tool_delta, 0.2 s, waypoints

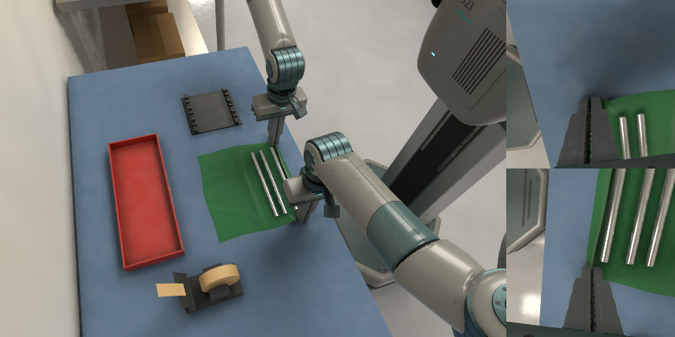R 93 743 583, 0 100 -1, -95 0 -30, 2. L 158 743 352, 0 100 0, -96 0 -30, 3. Base. Camera 756, 4 84 55, 100 -5 0

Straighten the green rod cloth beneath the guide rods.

R499521479515499500499 L501515479516501499503 B500500500
